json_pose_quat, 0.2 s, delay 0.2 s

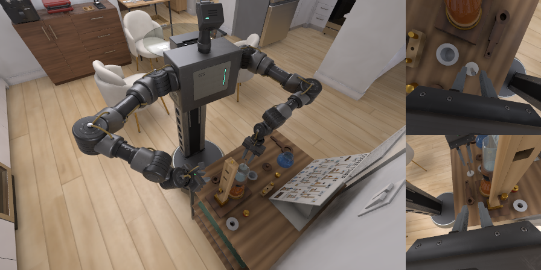R 485 -250 212, -5 70 -71, 100 8 1, 24. L 460 43 90, 8 -33 -94, -97 -24 0, 30. Base. Camera 795 -466 953, -54 34 -77, 52 86 2
{"right": {"position": [0.485, -0.250, 0.212], "rotation": [0.276, -0.628, -0.680, -0.259], "gripper": 0.024}, "left": {"position": [0.460, 0.043, 0.090], "rotation": [0.107, 0.775, -0.608, 0.135], "gripper": 0.030}, "base": [0.000, 0.000, 0.000]}

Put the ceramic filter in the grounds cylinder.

{"left": {"position": [0.460, 0.042, 0.085], "gripper": 0.000}}
